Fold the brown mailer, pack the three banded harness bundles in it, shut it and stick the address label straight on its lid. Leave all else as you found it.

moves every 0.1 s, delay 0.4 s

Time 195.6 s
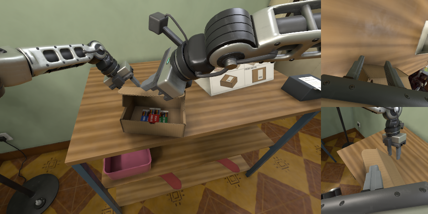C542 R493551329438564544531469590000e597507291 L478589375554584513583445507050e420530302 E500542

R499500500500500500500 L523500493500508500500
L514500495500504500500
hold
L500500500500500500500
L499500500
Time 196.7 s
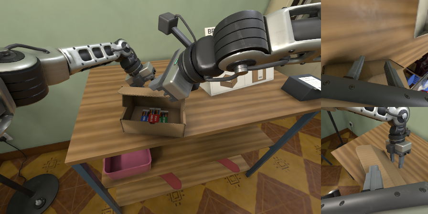C542 R497551329442564550539469586000e600507289 L498589371555584500583446488050e437532307 E500542

R501505499 L500500497
R501511498e500502501 L500500494
R500515495 L500500494
R499517493 L500499494
R500520493
R500521495 L500500499
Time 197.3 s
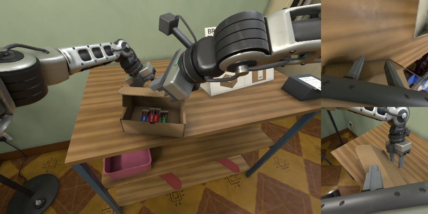C542 R498552329442564550539469586000e600507289 L498589371555584500583446488050e436532307 E500542

R500521498
R500520499
R500518501
R501517504e498508503
R501516507
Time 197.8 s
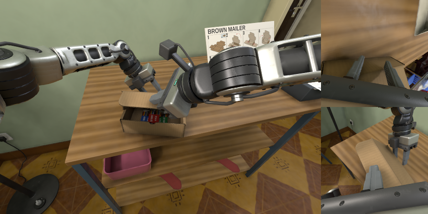C542 R498562326442564550539469586000e600513292 L498589368555584501583446488050e433531306 E500542

R501513510
R501510511
R501507512
R501504511
R501503509
